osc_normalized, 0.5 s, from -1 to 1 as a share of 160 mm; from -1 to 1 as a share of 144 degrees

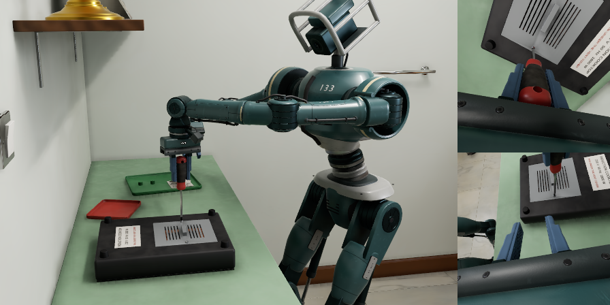R 446 -218 230, 20 74 -64, 97 -25 2, 36. L 552 -80 208, 2 0 -100, 100 -8 2, 31. Base. Camera 1179 1267 659, -49 -83 -25, -86 51 -1

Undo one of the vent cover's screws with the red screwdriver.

[0.000, 0.000, 0.000, 0.000, 0.000, 0.000, 0.35, 0.005, 0.002, 0.061, 0.001, 0.001, -0.122, 0.99, 0.000, 0.000, 0.000]
